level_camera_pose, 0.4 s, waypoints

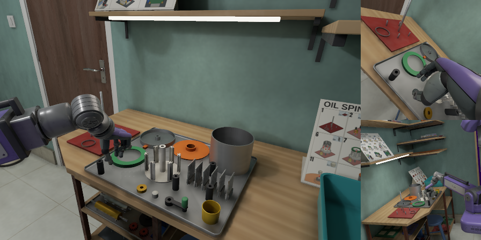R -204 396 603, -1 100 0, 30 1 95, 31, tips 15 25 122, 24 71 123, 7 71 123, -9 31 78, -18 32 70. Base. Camera 484, 1 39 92, 100 -3 0
R449599401499600500530501595031t500500500i500500500m500500500r500500500l500500500 B500500500

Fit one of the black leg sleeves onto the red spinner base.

R438595406477597499542511590031r500500499
